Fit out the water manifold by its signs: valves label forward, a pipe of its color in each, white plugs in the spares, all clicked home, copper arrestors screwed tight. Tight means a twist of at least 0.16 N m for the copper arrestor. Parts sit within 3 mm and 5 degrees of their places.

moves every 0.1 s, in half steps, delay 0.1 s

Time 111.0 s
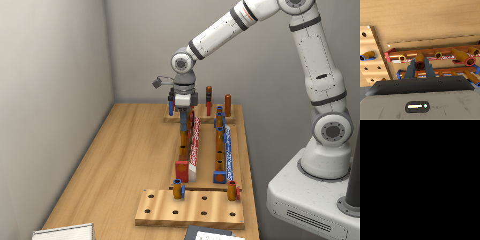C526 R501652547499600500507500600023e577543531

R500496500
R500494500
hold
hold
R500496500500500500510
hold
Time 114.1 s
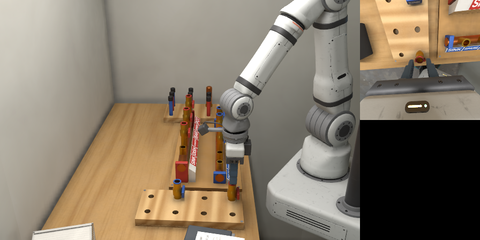C526 R536665490500600500507500600033e594539515

hold
R500502500
R498512499
R497526500
R497530500
R500528500
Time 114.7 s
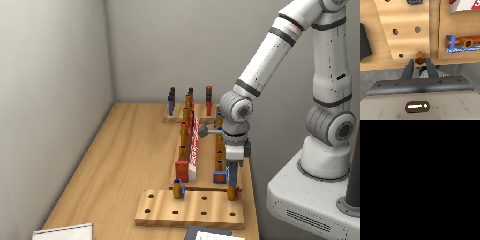C526 R535668490500600500507500600033e590540514

R500520500
R500512500500498500492
hold
R500502500
R500502500500500500492
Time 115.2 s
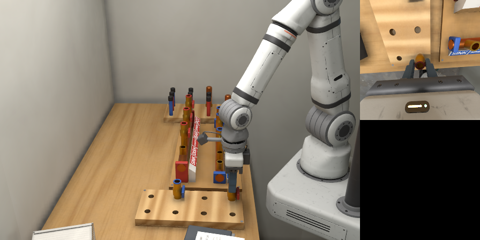C526 R536672490500600500506500600025e588540513

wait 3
R500500500500500500492
hold
hold
R500482500
R499456502
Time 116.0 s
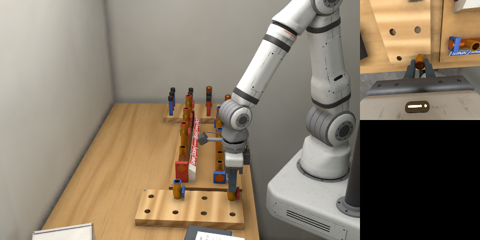C526 R535671490500600500506500600023e589540513

R495424506
R488404516
R471402536
R454416555
R441436570
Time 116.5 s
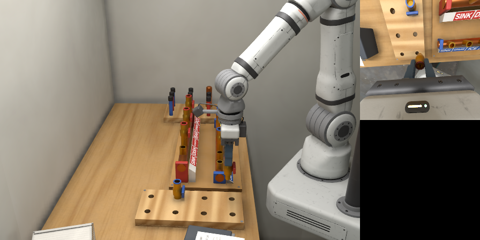C526 R530649497500600499506501600023e602537520

R433452579
R429464584
R426472587
R426478587
R428482586
